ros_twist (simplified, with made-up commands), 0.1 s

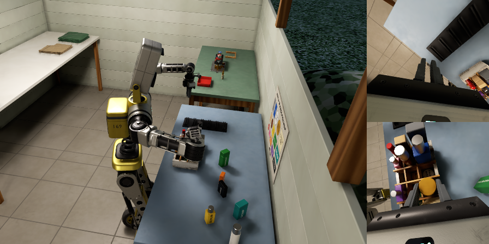R 371 -9 112, 16 55 -82, 96 -28 0, 40. L 389 460 196, 0 0 -100, 25 -97 1, 13. Base. Camera 86 -1414 1189, 12 83 -54, 99 -12 5

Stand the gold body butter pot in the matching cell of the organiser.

right_twist: {linear: {x: 0.000, y: 0.000, z: -0.005}, angular: {x: 0.00, y: 0.00, z: 0.00}}
right_gripper: {position: 0.050}
left_twist: {linear: {x: 0.000, y: 0.000, z: 0.000}, angular: {x: 0.00, y: 0.00, z: 0.00}}
left_gripper: {position: 0.013}
cmd_vel: {linear: {x: 0.000, y: 0.000}, angular: {z: 0.00}}
